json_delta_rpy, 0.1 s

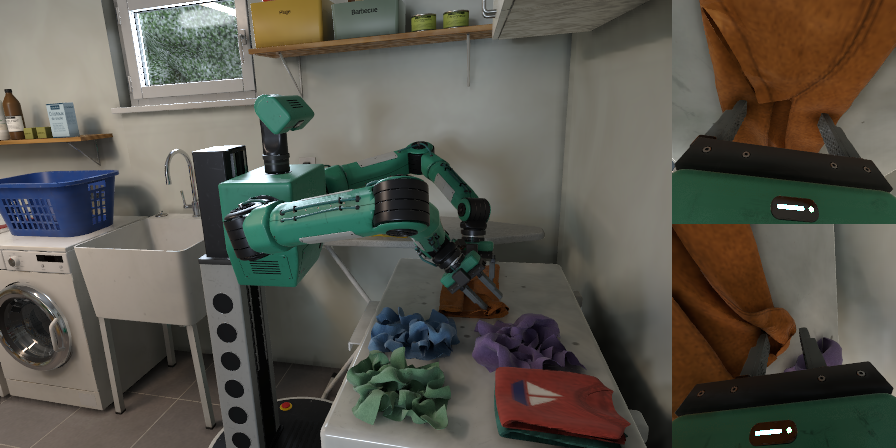R 627 -79 36, 70 -11 -71, 70 -12 70, 40. L 587 74 18, -3 -25 -97, 99 -12 0, 95. Base. Camera 531 -1210 551, -24 93 -26, 97 24 -6

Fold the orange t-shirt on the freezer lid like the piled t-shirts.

{"right": {"position": {"x": 3.2, "y": 0.0, "z": 0.5}}}
